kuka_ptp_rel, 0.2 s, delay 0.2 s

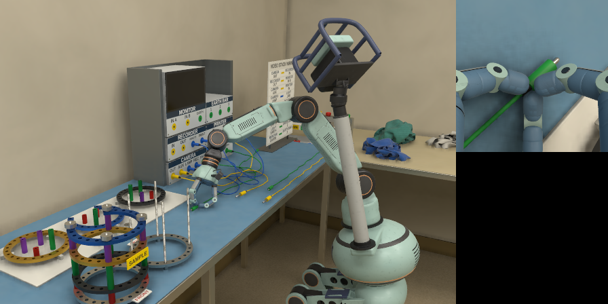R joints -44 21 82 23 45 -2, 411 506 7, 0 58 -81, 87 40 29, 7, tips 0 -12 131, 9 6 130, -10 7 132. Torso joints 34. Base. Camera -363 1648 606, 47 -84 -28, -87 -49 0

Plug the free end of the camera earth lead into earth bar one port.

PTP_REL {A1 -0.04, A2 -0.18, A3 -0.16, A4 -0.14, A5 0.28, A6 0.22}
GRIP(3.0)
SET_middle({middle_x -0.6, middle_y -1.0, middle_z -1.2})
